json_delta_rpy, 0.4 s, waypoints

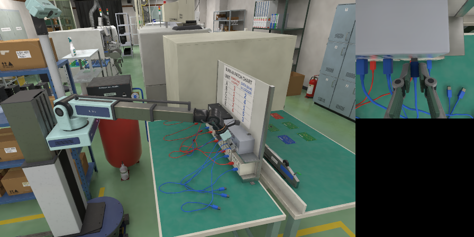R 957 -336 189, 49 0 -87, 2 -100 1, 14. Base. Camera 506 -1264 861, 14 89 -44, 98 -18 -4

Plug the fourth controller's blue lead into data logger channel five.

{"arm": {"position": {"x": 11.6, "y": 0.2, "z": -0.9}, "rotation": {"roll": 0.1, "pitch": -0.3, "yaw": 0.0}, "grip": 0.00}}
